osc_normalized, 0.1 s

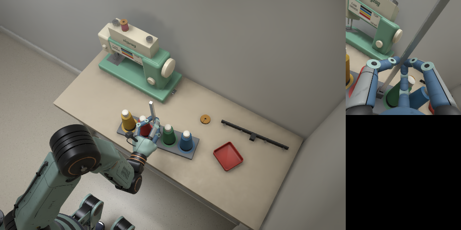R 503 -84 181, 97 25 -1, 25 -97 0, 5, tips 0 -16 145, 5 6 144, -5 6 143. Base. Camera 133 -456 1230, 36 28 -89, 56 -83 -3

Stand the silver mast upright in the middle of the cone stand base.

[0.007, -0.001, -0.016, 0.000, 0.000, 0.000, 0.81, 0.000, 0.000, 0.000, 0.000, 0.000, 0.000, 0.000, 0.000, 0.000, 0.000, 0.000, 0.000]
